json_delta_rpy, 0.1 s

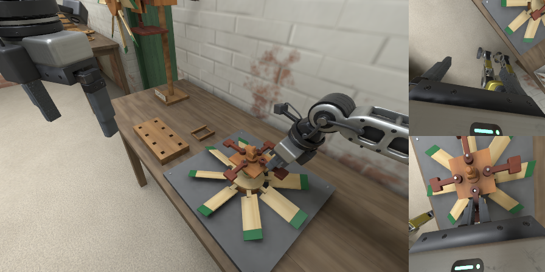R 506 -34 160, 16 29 -94, 87 -49 0, 11. L 278 294 376, 0 0 -100, 0 -100 0, 110. Base. Camera 120 29 537, 73 26 -63, 34 -94 0

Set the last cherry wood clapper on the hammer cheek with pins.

{"right": {"position": {"x": 0.0, "y": 0.0, "z": -3.3}, "grip": 0.00}}
